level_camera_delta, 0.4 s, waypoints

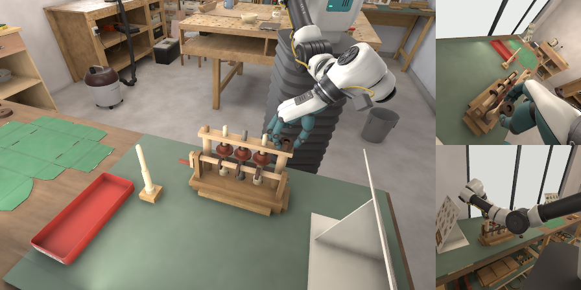R 182 374 454, 1 100 0, -100 1 9, 29, tips 16 27 124, 24 70 125, 6 72 125, -10 40 66, -21 39 59. Base. Camera 607, 0 65 76, 100 -1 0

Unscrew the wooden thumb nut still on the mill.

R500499503499394501482t503534486i498485496m500486494r500500497l500500498 B500500500
